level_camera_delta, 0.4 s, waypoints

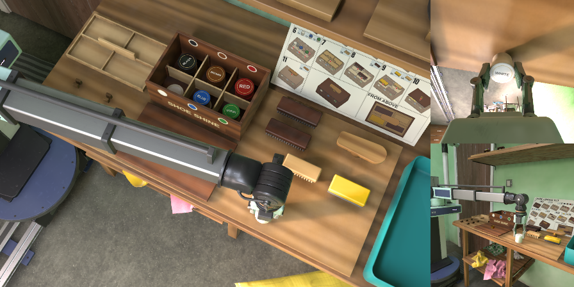R 95 1183 278, 0 100 0, 97 0 -23, 45. Base. Camera 1236, -2 93 36, 100 2 0

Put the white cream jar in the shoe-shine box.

R472438539500513500486
